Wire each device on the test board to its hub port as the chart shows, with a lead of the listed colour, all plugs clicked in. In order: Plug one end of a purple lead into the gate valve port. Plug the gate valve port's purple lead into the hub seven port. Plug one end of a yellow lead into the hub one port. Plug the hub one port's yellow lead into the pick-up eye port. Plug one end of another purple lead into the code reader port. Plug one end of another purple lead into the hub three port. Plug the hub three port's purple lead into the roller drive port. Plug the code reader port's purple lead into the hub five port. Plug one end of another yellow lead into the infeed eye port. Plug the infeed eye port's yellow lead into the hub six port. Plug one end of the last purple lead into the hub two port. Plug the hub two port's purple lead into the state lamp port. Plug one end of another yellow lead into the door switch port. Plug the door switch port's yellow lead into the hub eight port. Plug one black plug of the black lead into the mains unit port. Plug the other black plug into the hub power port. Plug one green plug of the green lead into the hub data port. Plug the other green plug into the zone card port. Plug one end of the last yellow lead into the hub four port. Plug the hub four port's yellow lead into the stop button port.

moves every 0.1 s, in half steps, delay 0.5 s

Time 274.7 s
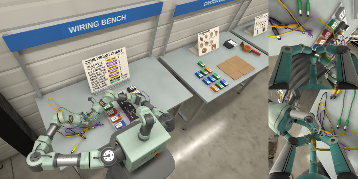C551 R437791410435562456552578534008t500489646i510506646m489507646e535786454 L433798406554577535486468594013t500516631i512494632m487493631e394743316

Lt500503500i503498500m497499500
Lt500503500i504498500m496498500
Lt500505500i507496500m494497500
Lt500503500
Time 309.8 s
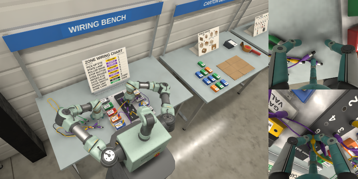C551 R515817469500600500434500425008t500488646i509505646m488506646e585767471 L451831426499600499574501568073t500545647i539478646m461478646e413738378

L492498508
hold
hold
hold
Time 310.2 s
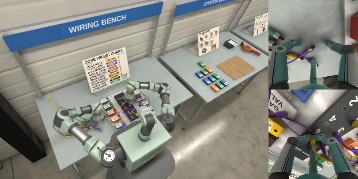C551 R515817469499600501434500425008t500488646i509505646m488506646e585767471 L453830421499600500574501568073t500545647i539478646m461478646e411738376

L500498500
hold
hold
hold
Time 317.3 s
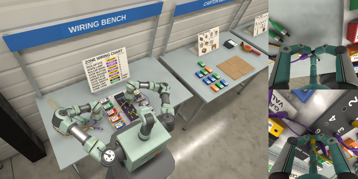C551 R515817469500600500434500425008t500488646i509505646m488506646e585767471 L451826422500600500567500574013t500513630i514493631m487493631e410734374

hold
Li485504489
hold
Rt500517491m521488486
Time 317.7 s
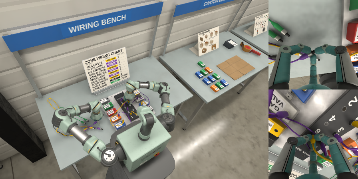C551 R515817469500600500434500425008t500488646i509505646m488507646e585767471 L451825422500600500567500574013t500513630i514493631m487493631e410734374

Rt500514492i482490487m518490488 L498494496502500499500
Rt500504497i493496495m508496495 L493488494504500498500i484504489
Rt500494500i505503499m497502499 L478470490511500495500
Rt500491500i508505500m494504500 L461444484519500494500
Rt500491501i509505501m493504501 L441420477530500490500t500498499
Rt500495501i507504501m493504501 L426400472536500487500
Rt500499500m495503501 L418392469540500486500m516503489
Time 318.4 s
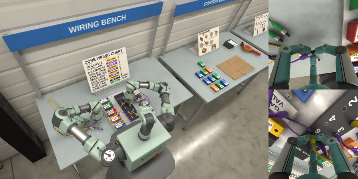C551 R515817469500600500434500425008t500488646i509505646m488507646e585767471 L451825422500600500567500574013t500513630i514493631m487493631e410734374

R500498496 L416386470541500485500i484504488
R501488497m497502501 L416386470541500485500
R501476497 L416386470543500484500i485503489
R502458499m499501501 L416386470543500484500t500498500i485503490
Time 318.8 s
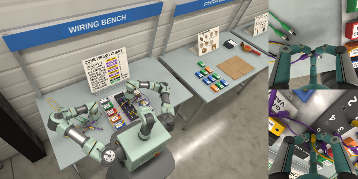C551 R515816469500600500434500425024t500479646i517510646m483510646e585766471 L445817420503599511567490574013t500514630i514493631m487493631e403730359

R501442497i499500500 L416386470544500486500
R501426497 L421382472544500486500m515503490
R501412497 L428380473542500487500i485503489
R502410499m502499499 L441374477541500485500e511518407
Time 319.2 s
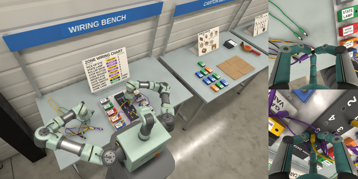C551 R515815469500600500434500425028t500479646i519511646m480511647e585766471 L433800416511594532565469569013t500514630i513493631m487493631e396729332

R502416499t500498500i501500500m500500499 L451370481541500485500e513512421
R503436501t500496500i503502500m498501499 L461364484543500484500
R504460498m498501500 L466362486544500486500
Ri502501500 L469362487544500486500
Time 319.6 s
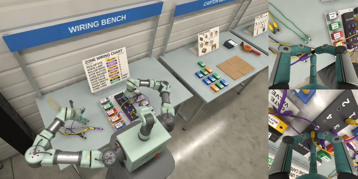C551 R515807469500600500434500425028t500479646i519511646m480512647e584760472 L420783413518583553562449560013t500514631i513493631m487493631e396733310

R504490498 L470360486542500487500
L470360486541500485500m515502490
L470360486541500485500
R502498499 L470362486543500484500
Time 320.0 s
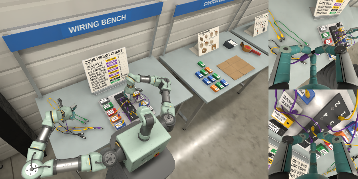C551 R515796469500600500434500425030t500477646i519511646m480512646e583753473 L413766410523570567558434548013t500514631i513492631m487493631e397734301

L471362488543500484500t500499500
L471366488540500486500
L476372490536500487500
L482384492527500491500e499478513
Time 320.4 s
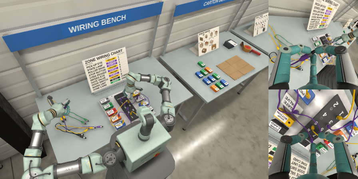C551 R515794469500600500434500425033t500475646i521512646m479512647e583752473 L407741409528549583552420530013t500514631i513492631m487493631e399736294

L491396495517500495500
L499406498
L504412498
L504416498
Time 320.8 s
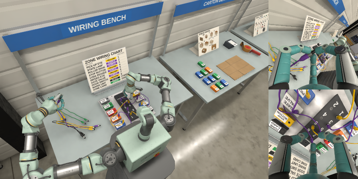C551 R515794469500600500434500425033t500475646i521512646m479512647e583752473 L403723407531530590546412513013t500514631i513492631m487493631e400737293

L504418498m515501490
L504420498i485503489
L504418498
L506418500
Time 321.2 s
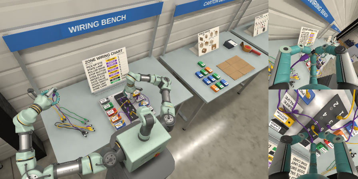C551 R515794469500600500434500425033t500475646i521512646m479512647e583752473 L400705407532518593542409503013t500514631i513492631m487493631e399732296

L504418500502498499500
L506420500e509448531
L504422498
L504434498501500502500
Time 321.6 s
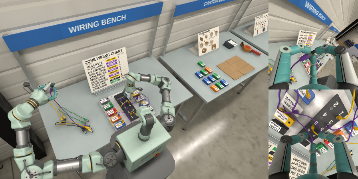C551 R515794469500600500434500425033t500475646i521512646m479512647e583752473 L400693407532517593542409502013t500514631i513492631m487492631e399726300

L504450498i485503490
L504468500
hold
Lm515502491
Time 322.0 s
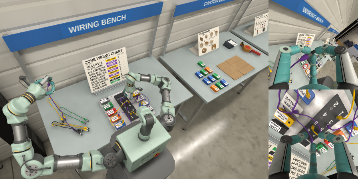C551 R515794469500600500434500425033t500475646i521512646m479512647e583752473 L400681407532517593541409502013t500514631i513492631m487492631e401718305

hold
hold
hold
hold
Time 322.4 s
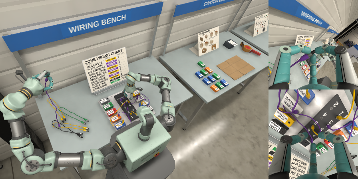C551 R515794469500600500434500425033t500475646i521512646m479512647e583752473 L400673407532517593542409502013t500514631i513492631m487492631e402714308

R504498500 L507498497
R507498501
L507496497
hold
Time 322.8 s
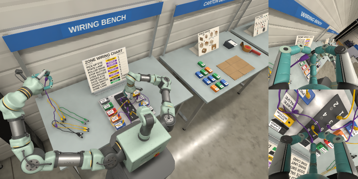C551 R515794469500600500434500425033t500475646i521512646m479512647e583752473 L400673407532517593542409502013t500514631i513492631m487492631e402714308

R504498498
hold
hold
hold
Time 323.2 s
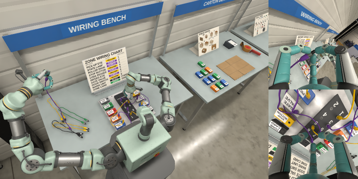C551 R515794469500600500434500425033t500475646i521512646m479512647e583752473 L400673407532517593542409502013t500514631i513492631m487492631e402714307

hold
hold
hold
hold
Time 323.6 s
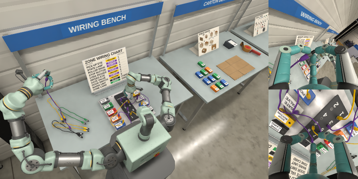C551 R515794469500600500434500425033t500475646i521512646m479512647e583752473 L400673407532517593542409502013t500514631i513492631m487492631e402714307

L508498494
L513498484500502500500
L523498462499504498500
L533500439499508498500
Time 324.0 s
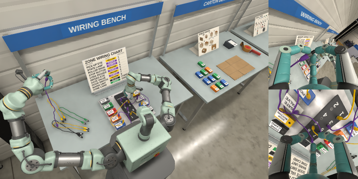C551 R515794469500600500434500425033t500475646i521512646m479512647e583752473 L400673407532517593542409502013t500514631i513492631m487492631e402714307

L544502417499510498500
L549502404499512498500
L553502398499512498500
L555502397497514499500
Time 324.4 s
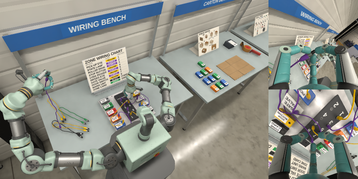C551 R515794469500600500434500425033t500475646i521512646m479512647e583752473 L401673406532517593542409502013t500514631i513492631m487492631e402714307

L557502396497514499500
L557504396497514499500
L555508397499514498500
L551514403499514498500
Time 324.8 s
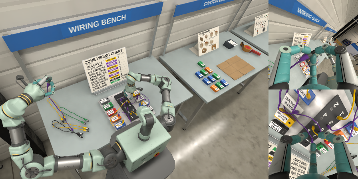C551 R515794469500600500434500425033t500475646i521512646m479512647e583752473 L407673394537516592541409500013t500514631i513492631m487492631e402719298

L541528422499512498500
L532544446500510500500
L520556470498508501500
L512558486
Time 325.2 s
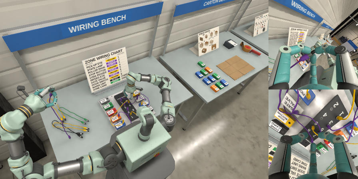C551 R515794469500600500434500425033t500475646i521512646m479512647e583752473 L414674380542517589540408498013t500514631i513492631m487492631e403723292

L507548495
L504534498
L504518498
hold
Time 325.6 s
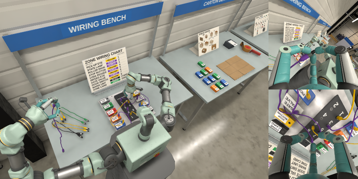C551 R515794469500600500434500425033t500475646i521512646m479512647e583752473 L421678367548516586539408496013t500514631i513492631m487492631e404730285

hold
hold
hold
hold
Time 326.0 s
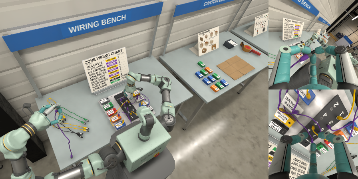C551 R515794469500600500434500425033t500475646i521512646m479512647e583752473 L422686365550517585539408496013t500514631i513492631m487492631e405736281

hold
hold
hold
hold
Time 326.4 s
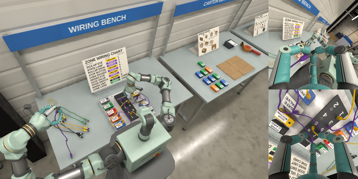C551 R515794469500600500434500425033t500475646i521512646m479512647e583752473 L422688365550517585539408496013t500514631i513492631m487492631e405737281

hold
hold
hold
L504504498
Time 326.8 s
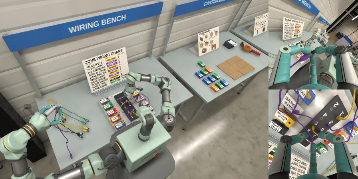C551 R515794469500600500434500425033t500475646i521512646m479512647e583752473 L422688365550517585539408496013t500514631i513492631m487492631e405737281

L504514498
L504542498
L504570498
L504598500498500496500
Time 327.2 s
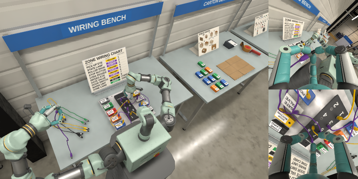C551 R515794469500600500434500425033t500475646i521512646m479512647e583752473 L422688365550517585539408496013t500514631i513492631m487492631e405737281

R498496496498496501500e497500499 L505614502494500492500e524570458
R485492485498480505500e483506501 L510620513477496477500e523560467
R467486473496460510500 L513620525460494460500e514540477
R441478453493430520500 L516616539438488439500e507518491
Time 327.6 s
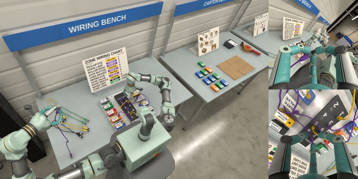C551 R515794469500600500434500425033t500475646i521512646m479512647e583752473 L422691365550517585539408496013t500514631i513492631m487492631e406741278

R422472437492406527500 L518616549423484424500e499500503
R408468424495388535500 L520614554414478417500e492492512
R399464418496382538500 L521614556408474415500t500499499
R398462417502378542500 L521614556405468416500i485502490
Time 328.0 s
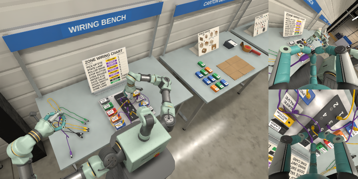C551 R514793468499600499437499422033t500475646i521512646m479512647e582752473 L422708366550518585533406501013t500514631i513492631m487492631e409751272

R396462416506380545500 L521614556404464419500
R396462416511380552500 L522612558402458421500
R396462416516382554500 L522612558401454424500
R396462416519384557500 L522612558403450428500
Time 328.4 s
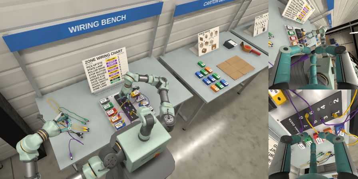C551 R504790460489599494473491404033t500475646i521512646m479512647e576753473 L424724372553528580500406533013t500514631i513492631m487492631e409751272

R396462417525386559500 L522614558402446430500t500499500
R396464416528390562500 L524614557401442435500
R398464415534392566500 L522614558401438439500e467468583
R398464415537396569500 L522614558401434444500e468462591
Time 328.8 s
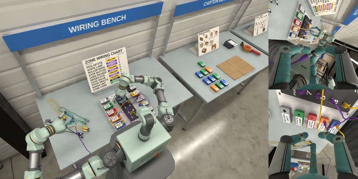C551 R487785447474595484537494407034t500475646i521512646m479512647e566753473 L427743381555543571456443569013t500514631i513492631m487492631e407747276

R398468417542400571500 L522612558402430446500
R403482423544406570500 L522612558401426450500
R413500430544414569500e443546472 L521612556404424456500
R432512446536434556500 L520604552410426461500
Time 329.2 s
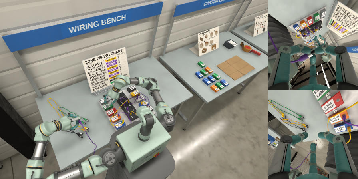C551 R468778432458586472584526453034t500475646i521512646m479512647e552755470 L430763391557557559423510563013t500514631i513492631m487492631e401742289

R454518463527454543500 L519594546422434468500
R477512481515474526500 L515566535443450478500
L511540521464468487500
hold
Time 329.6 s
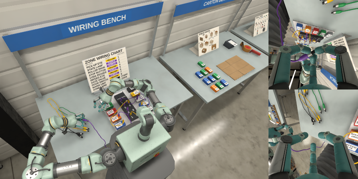C551 R454774421447577465582557501034t500475646i521512646m479512647e544757467 L432779399556567548418552523013t500514631i513492631m487492631e397738300

L505504502493492499500
R503498497
hold
hold
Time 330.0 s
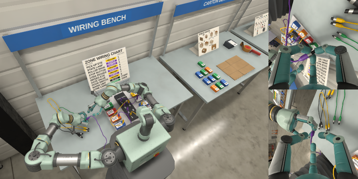C551 R444777414439568459558573535033t500475646i521512646m479512647e539764464 L435796407555576536432565466014t500514631i513492631m487492631e395735318

hold
hold
hold
hold
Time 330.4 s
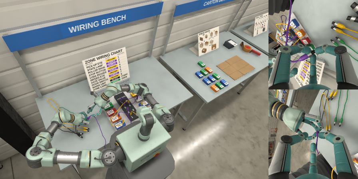C551 R444777413439567458557574536034t500475646i521512646m479512647e539764464 L435797407554577534435564459014t500514631i513492631m487492631e395735319

hold
R501502497502500499500
R498506496504502498500
R493520488507506497500
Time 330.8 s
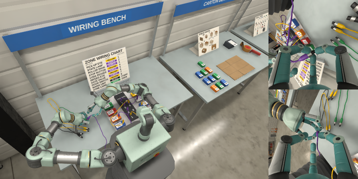C551 R444777413439567458557574536034t500475646i521512646m479512647e539764464 L435797407554577534435564459014t500514631i513492631m487492631e395735319

R486532482511508495500
R483542479513510495500
R483544481511510495500
R488542486
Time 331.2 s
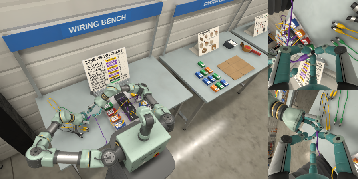C551 R444777413439568458557574536034t500475646i521512646m479512647e539764464 L435797407554577534435564459014t500514631i513492631m487492631e395735319

R492540492
R496530495
R499522498
R502512499503500501500
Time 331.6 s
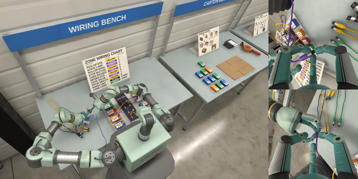C551 R441782411439571465560570538034t500475646i521512646m479512647e535764462 L435797407554577534435564459014t500514631i513492631m487492631e395735319

hold
R504500498
R504498498500500500500t500503500i497498500m504498500
Rt500504500i496498500
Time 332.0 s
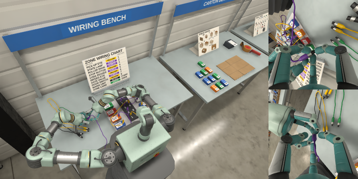C551 R439788410439573468562569538033t500475646i521512646m479512647e534767461 L435797407554577534435564459013t500514631i513492631m487492631e395735319

Rt500504500i496498500m504497500
Rt500504500i496498500m505497500
Rt500504500i496498500
Rt500504500i496498500m505498500
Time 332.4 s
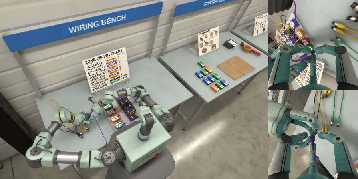C551 R439790410439573468562569539033t500475646i521512646m479512647e534768461 L435797407554577534435564459013t500514631i513492631m487492631e395735319

Rt500504500i496498500m505497500
Rt500504500i496497500m505497500
Rt500504500i496497500m505497499
Rt500499500i496497500m505497499
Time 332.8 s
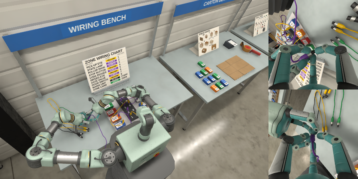C551 R439790410439573468562569538024t500479646i517510646m483510647e534768461 L435797407554577534435564459013t500514631i513492631m487492631e395735319

Rt500503499i496498498m505498498
Rt500510496i488493493m513493493
Rt500517492i481489487m520489487
Rt500518490i479488485m522487484
